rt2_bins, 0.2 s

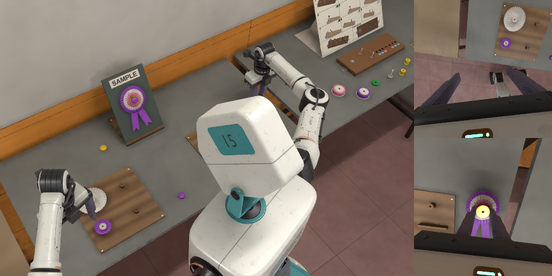R 422 -658 825, 0 0 -100, -29 -96 0, 37. L 439 271 1038, 0 0 -100, 0 -100 0, 128. Base. Camera -184 558 2251, 35 -51 -79, -79 -61 4

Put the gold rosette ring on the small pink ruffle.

0 129 128 127 128 128 128 193 128 128 128 128 128 128 0 128 128 128
